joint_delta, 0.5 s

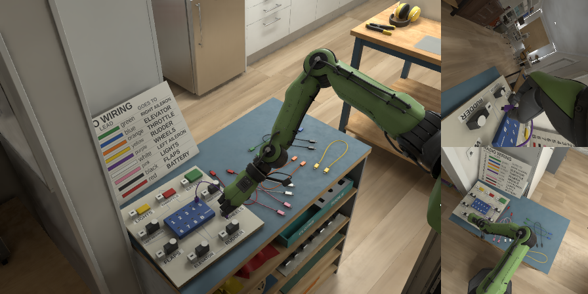R joints -35 101 115 -23 66, 500 -410 999, 38 -32 -87, 86 48 19, 1, tips 15 34 124, 17 57 126, 7 44 63, -10 42 56. Torso joints 743. Base. Camera 824 313 1941, -30 -69 -66, -90 44 -4

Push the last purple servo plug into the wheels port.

R569328613195320499t503515495i502485495m500501500r500501499 B500500500
